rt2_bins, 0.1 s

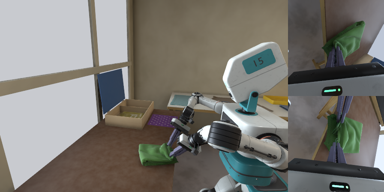R 444 -110 43, 47 45 -76, 81 11 57, 3. L 432 2 43, 57 -32 -76, 82 10 57, 4. Base. Camera 508 819 631, 11 -96 -27, -99 -12 0

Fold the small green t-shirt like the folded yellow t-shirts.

0 129 128 128 129 126 128 254 132 129 128 128 126 128 252 128 128 128
